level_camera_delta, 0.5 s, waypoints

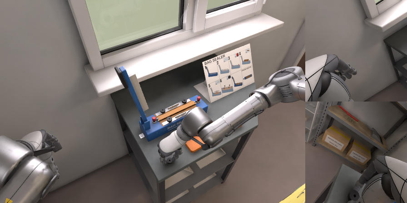R 30 770 377, 0 100 0, -95 0 -31, 9, tips 16 33 134, 16 68 135, 7 48 68, -11 47 60. L -323 535 284, 8 100 4, 47 0 -88, 104, tips 9 10 133, 25 -112 135, 6 -113 135, -11 -113 131. Base. Camera 1506, -4 73 68, 100 5 0

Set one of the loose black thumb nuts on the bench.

R500500500500500500505t499496500i500505500m500500500r500500500 L500500500m500500500 B500500500
